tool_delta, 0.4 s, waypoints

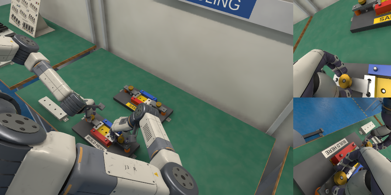R -81 757 496, 0 100 0, -96 0 29, 32, tips 15 23 124, 24 70 125, 6 71 125, -10 40 66, -21 39 60. L -237 756 621, 1 100 -1, -2 -1 -100, 33, tips 15 -23 125, 23 -71 126, 6 -71 126, -10 -40 66, -21 -39 60. Base. Camera 832, 3 70 71, 100 -4 0

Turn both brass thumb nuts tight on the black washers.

R498501499499501464499t500500500i500500500m500500500r500500500l500500500 L501500501500499464501t500500500i500500501m500499500r500500500l500500499 B500500500
